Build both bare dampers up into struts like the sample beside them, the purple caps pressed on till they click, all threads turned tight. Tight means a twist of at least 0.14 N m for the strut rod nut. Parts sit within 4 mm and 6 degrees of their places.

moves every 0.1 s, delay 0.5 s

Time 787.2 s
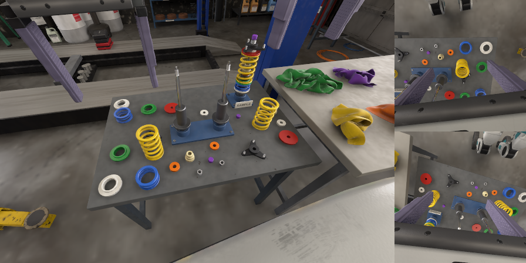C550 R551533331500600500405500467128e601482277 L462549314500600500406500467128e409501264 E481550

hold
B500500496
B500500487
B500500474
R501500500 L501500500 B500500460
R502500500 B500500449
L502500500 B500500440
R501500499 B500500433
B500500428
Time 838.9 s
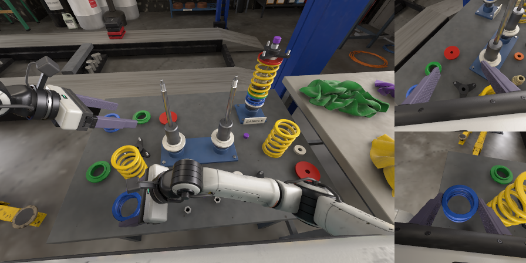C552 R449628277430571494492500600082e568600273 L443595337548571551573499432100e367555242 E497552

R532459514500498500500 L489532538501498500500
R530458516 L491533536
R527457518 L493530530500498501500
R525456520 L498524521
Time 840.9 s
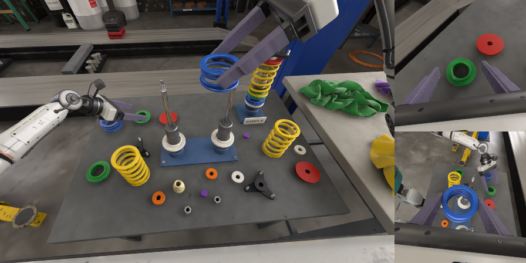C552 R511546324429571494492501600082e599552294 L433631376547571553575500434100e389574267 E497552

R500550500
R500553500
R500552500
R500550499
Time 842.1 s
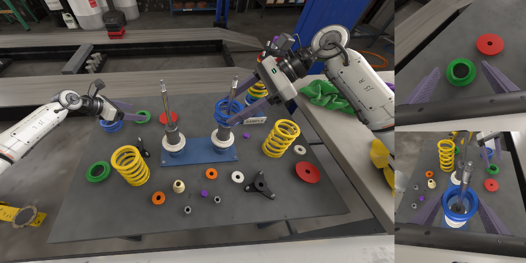C552 R521590334429570496494500600082e608571280 L433631376547571553575500434100e389574267 E497552

R500515500 L504513505
R500527500 L506518507
R500536500 L506519507
R500536500e497515490 L504514504
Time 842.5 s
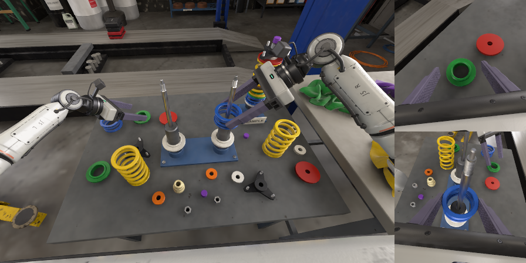C552 R521592334429571496494500600082e608572279 L433631376547571553575500434100e389574267 E497552

R500530500e496513492
R500522499 L500501500
R501516499 L500500500
R500510500
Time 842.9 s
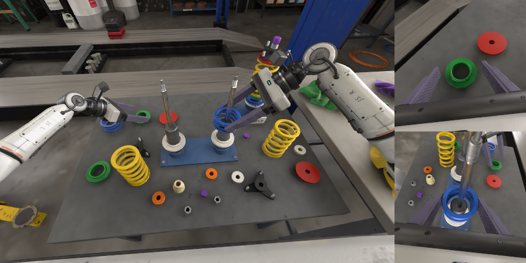C552 R521599334429571495494500600082e608574277 L435636378547571553575500434100e392576269 E497552

R500503500500500499500
hold
hold
R500500500
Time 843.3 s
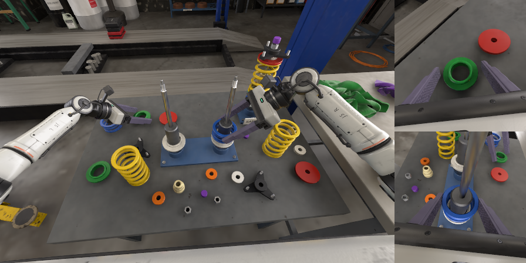C552 R521612334429570495494500600082e607580274 L436640379547571553575500434100e395578270 E497552

R500500500500500500517 L500500500500500500474
hold
hold
hold
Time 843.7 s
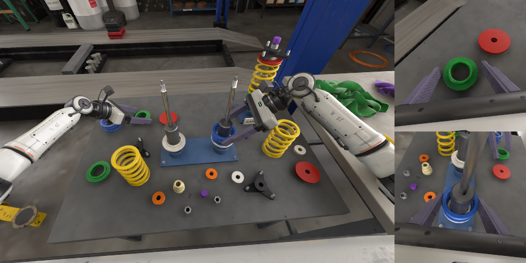C552 R521615334430571496494500600082e606581273 L436640379547571553575500434100e395578270 E497552

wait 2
R505495500500501502500 L500493500
R513485501500503504500 L502481499
R521475497500506507500 L507467498
R527469492500509512500 L513457496
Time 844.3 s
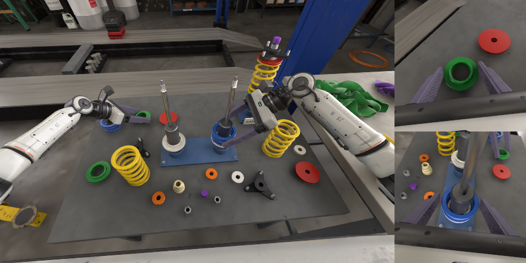C552 R521615334430571496494500600099e606581273 L436640379547571553575500434083e395578270 E497552

R530472482500509513500 L518451495
R532481470500508510500 L522451493
R529491463500506505500 L523456492
R523501462500504501500 L523461492
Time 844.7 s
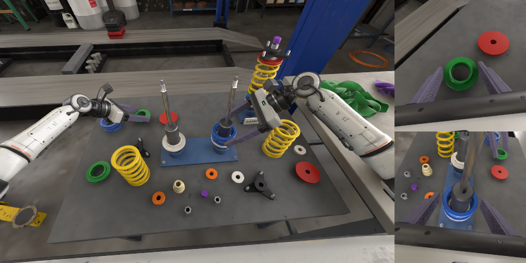C552 R524612334428569497496500600099e609580272 L436636379547571553575500434083e394576270 E497552

R518507464500503499500e525461461 L522465493
R513510469499502497500e519461471 L520468494
R508512475499501496500e512466483 L519471493
R506513478499501496500e507478484 L519473493
